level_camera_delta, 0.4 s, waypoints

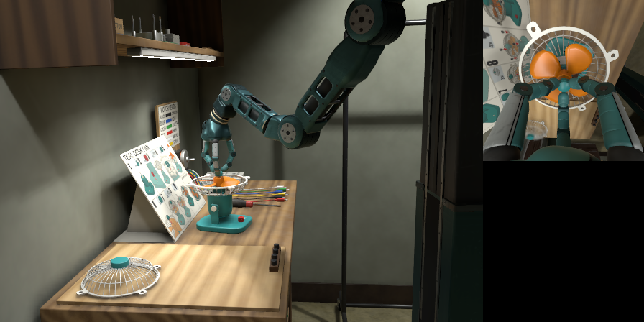R -84 306 1478, 0 100 0, 83 0 -56, 20, tips 0 -17 152, 16 9 151, -17 10 153. Base. Camera 495, -1 19 98, 100 3 0

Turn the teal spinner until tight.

R501494499500500500507t500496500i503502501m498501500 B500500500
